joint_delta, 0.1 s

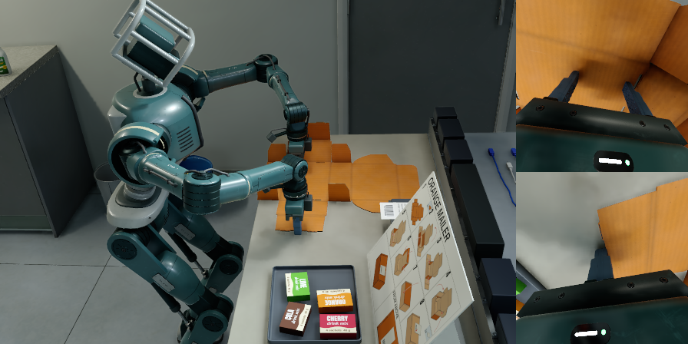R joints 100 46 -111 102 -86 76 -125, 464 -220 13, 0 0 -100, 3 100 0, 0. L joints 92 31 -99 101 90 -82 68, 448 100 15, 1 0 -100, 3 100 0, 80. Torso joints 343. Base. Camera 597 -1465 1001, -15 83 -53, 99 13 -9

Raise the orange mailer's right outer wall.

R511506518501525507490501 L488501494496492514496499 T499 B500500500
